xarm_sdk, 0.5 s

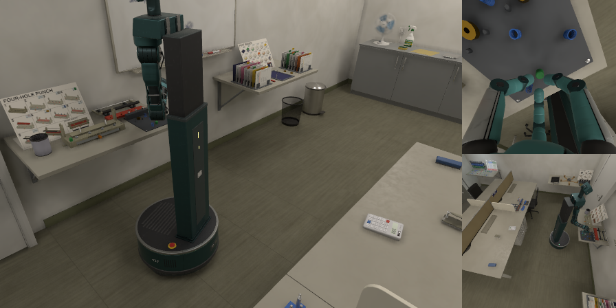R 285 -273 51, 1 1 -100, -100 -6 -1, 21, tips 0 -19 153, 16 9 153, -16 9 152. Base. Camera -908 1329 950, 32 -79 -52, -92 -39 2
arm.set_servo_cartesian([284.9, -272.9, 51.5, -179.6, 0.4, -86.3])
arm.set_gripper_position(118)
arm.move_thumb(0.0, -18.9, 152.8)
arm.move_index(15.8, 9.1, 152.7)
arm.move_middle(-16.1, 9.3, 152.4)
base.move(0.0, 0.0, 0.0)

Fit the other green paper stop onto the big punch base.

arm.set_servo_cartesian([284.4, -274.1, 47.2, -179.8, -0.2, -86.6])
arm.set_gripper_position(121)
arm.move_thumb(0.0, -19.1, 152.9)
arm.move_index(16.0, 9.5, 152.8)
arm.move_middle(-16.3, 9.7, 152.5)
